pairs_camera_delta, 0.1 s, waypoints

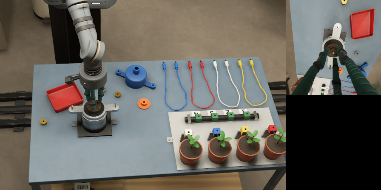R -190 23 1780, -7 58 81, -85 -46 26, 36. Camera 1634, 7 -58 -81

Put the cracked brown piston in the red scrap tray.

position x=-2 y=+11 z=+15 rotation rx=+0.0 ry=-0.3 rz=-0.5
